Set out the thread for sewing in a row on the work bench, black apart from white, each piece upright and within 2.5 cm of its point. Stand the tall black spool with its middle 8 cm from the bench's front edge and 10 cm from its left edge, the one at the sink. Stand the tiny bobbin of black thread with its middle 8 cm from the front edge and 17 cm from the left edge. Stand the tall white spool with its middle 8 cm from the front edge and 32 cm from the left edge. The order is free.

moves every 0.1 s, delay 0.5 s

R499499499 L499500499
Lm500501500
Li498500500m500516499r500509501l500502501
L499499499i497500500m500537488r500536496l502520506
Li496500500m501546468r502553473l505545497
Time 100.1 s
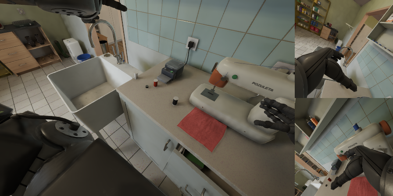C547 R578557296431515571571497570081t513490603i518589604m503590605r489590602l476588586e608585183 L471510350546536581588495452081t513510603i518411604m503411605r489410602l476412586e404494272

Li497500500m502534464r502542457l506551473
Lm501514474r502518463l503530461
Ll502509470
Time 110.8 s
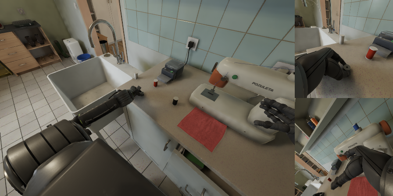C547 R577557296431515571571497570081t513490603i518589604m503590605r489590602l476588586e608585183 L488618375564569534547500412009t513476604i513447605m505462552r491464547l482465543e410601296

Lt500501500
Lt500502500i500498500
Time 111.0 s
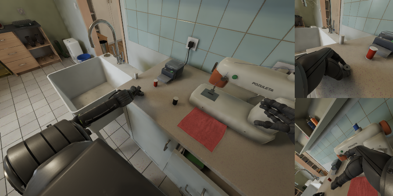C547 R577557296431515571571497570081t513490603i518589604m503590605r489590602l476588586e608585183 L488618375564569534547500412009t513476604i513447605m505462552r491464547l482465543e410601296

Lt500502500i500498500
Lt500506500i500494500m500500502r500501501l500500501
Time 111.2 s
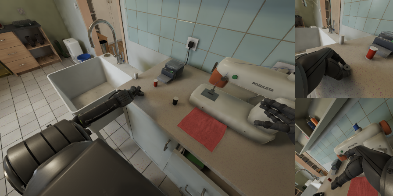C547 R578557296431515571571497570081t513490603i518589604m503590605r489590602l476588586e608585183 L488618375564569534547500412009t513476604i513447605m505462552r491464547l482465543e410601296

Lt500511500i500489500m500501505
Lr500501505l500502504
Li500494500m500500505r500501504l500501503
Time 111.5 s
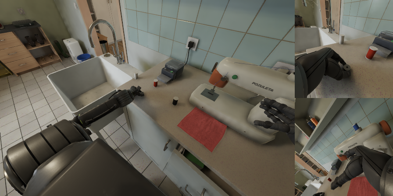C547 R578557296431515571571497570081t513490603i518589604m503590605r489590602l476588586e608585183 L488618375564569534547500412011t513477605i513445605m505462552r491464547l482465543e410601296

Lm500500505l501501504
L499498499r500501503l501501503
L496490497m500501503e494493503
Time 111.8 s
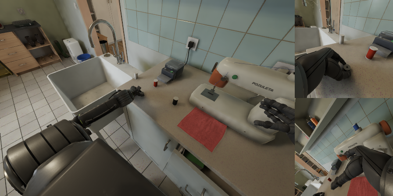C547 R578557296431515571571497570081t513490603i518589604m503590605r489590602l476588586e608585183 L488618375564569534547500412014t513479605i513443605m505462553r491464547l482465543e410601296

L493478495501501499500e489487504
L491464492501503498500r500500502l500500501e482479504
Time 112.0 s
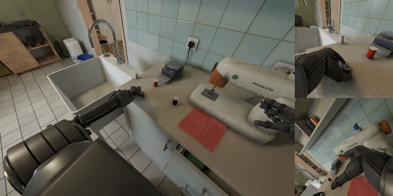C547 R578557296431515571571497570081t513490603i518589604m503590605r489590602l476588586e608585183 L488618375564569534547500412025t513486605i513435605m505463556r491465549l481466544e410601296

L495457489501506497500e482476505
L514463483502509496500e494486509
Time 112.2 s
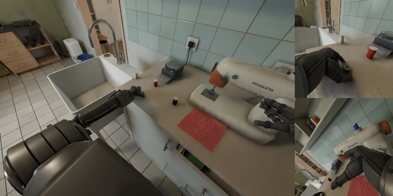C547 R578557296431515571571497570081t513490603i518589604m503590605r489590602l476588586e608585183 L488618375564569534547500412028t513488605i513434605m505463559r491466552l482467547e410601296

L537476478502510495500e510502513
L554489475502511495500e526517516
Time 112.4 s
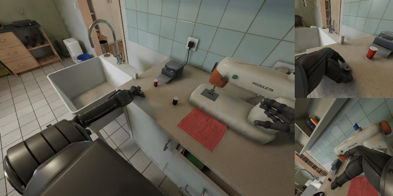C547 R577557296431515571571497570081t513490603i518589604m503590605r489590602l476588586e608585183 L488618375564569534547500412028t513489605i513433605m505463562r491467554l482467549e409600296

L561496475502511494500e536524515
L563499475502511494500e541528512
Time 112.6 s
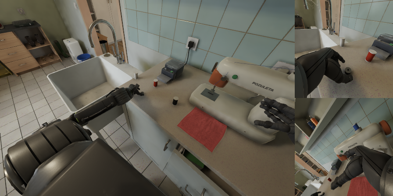C547 R577557296431515571571497570081t513490603i518589604m503590605r489590602l476588586e608585183 L487614374565568534547500412028t513489605i513433605m505464562r491467554l482468549e406597297

L561500475502510494500e543527509
L556499476502510495500e541524507
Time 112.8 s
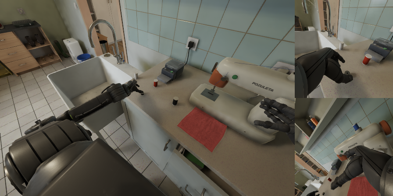C547 R578557296431515571571497570081t513490603i518589604m503590605r489590602l476588586e608585183 L487605371568566531542500409028t513489605i513433605m505464562r491467555l482467550e404593298

L549500479502509496500e537520505
L540500483501507496500e531515503
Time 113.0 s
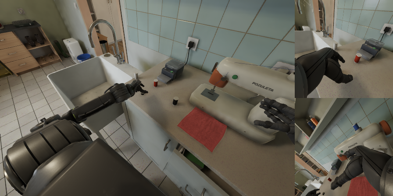C547 R578557296431515571571497570081t513490603i518589604m503590605r489590602l476588586e608585183 L496602367572564528537500407028t513489605i513433605m505464562r491467555l482467550e408596301

L530500487501505497500
L518499492
